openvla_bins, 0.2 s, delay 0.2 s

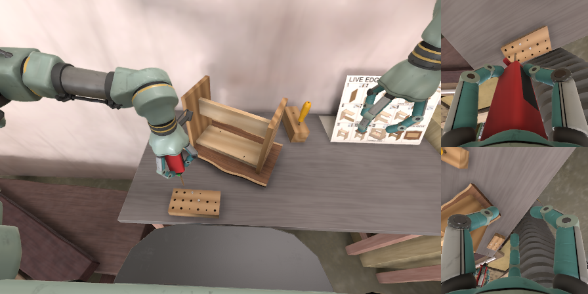R 386 -63 454, 0 64 77, -3 77 -64, 60, tips 0 -38 147, 33 19 146, -32 19 146. L -126 48 524, 0 62 78, 100 -2 1, 39, tips 0 24 145, 19 -17 146, -31 -9 146. Base. Head 2 50. Camera 1527, 0 -63 -77

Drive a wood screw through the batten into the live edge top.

128 128 128 128 128 128 108 128 128 128 128 128 128 128 128 128 131 131 132 128 128 128 43 128 128 128 128 128 128 128 128 128 128 128 128 128 128
